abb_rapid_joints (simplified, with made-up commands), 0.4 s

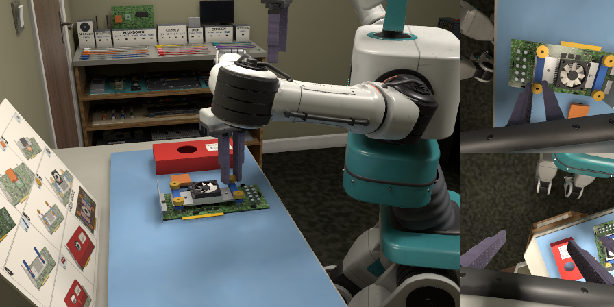R joints 145 38 -106 106 -44 98 -115, 339 -155 1126, 0 0 -100, 0 100 0, 128. L joints 107 41 -101 118 -79 84 -151, 382 146 905, 0 0 -100, 72 69 0, 20. Torso joints 298. Base. Camera 137 1061 1393, 24 -88 -41, -97 -26 0
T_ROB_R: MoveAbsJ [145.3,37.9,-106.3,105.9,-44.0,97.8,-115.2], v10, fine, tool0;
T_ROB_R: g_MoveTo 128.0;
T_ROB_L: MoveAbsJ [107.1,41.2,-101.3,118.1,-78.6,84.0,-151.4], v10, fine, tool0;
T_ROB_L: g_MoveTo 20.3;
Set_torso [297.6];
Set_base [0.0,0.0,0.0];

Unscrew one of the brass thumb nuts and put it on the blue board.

T_ROB_R: MoveAbsJ [145.3,38.0,-106.4,106.0,-44.0,97.6,-115.2], v10, fine, tool0;
T_ROB_L: MoveAbsJ [109.0,40.9,-103.7,118.3,-77.8,82.3,-109.5], v30, fine, tool0;
T_ROB_L: g_MoveTo 12.3;
Set_torso [298.6];
Set_base [-0.1,0.0,0.0];
